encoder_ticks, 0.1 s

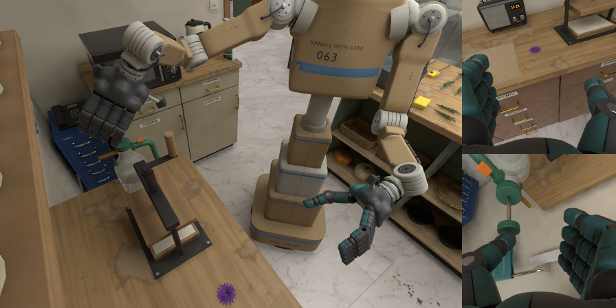R joints 34 62 83 -152 102 161, 563 -690 349, 24 -53 -81, 96 22 14, 73, tips 0 -52 180, 43 48 183, 14 48 183, -14 48 183, -43 48 183. L joints 23 0 82 56 -61 23, 650 -16 154, 50 -78 -39, -86 -49 -12, 150, tips 0 90 180, 43 -86 183, 14 -86 183, -14 -86 183, -43 -86 183. Torso joints 686. Camera 1046 -230 797, -69 -13 -71, -19 98 1
2434,2758,2992,317,3210,3880,73,0,-52,180,43,48,183,14,48,183,-14,48,183,-43,48,183,2310,2051,2977,2684,1353,2312,150,0,90,180,43,-86,183,14,-86,183,-14,-86,183,-43,-86,183,686

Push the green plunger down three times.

2420,2756,2993,318,3197,3889,74,0,-52,180,43,47,183,14,47,183,-14,47,183,-43,47,183,2310,2050,2977,2684,1353,2312,151,0,90,180,43,-86,184,14,-86,184,-14,-86,184,-43,-86,184,686
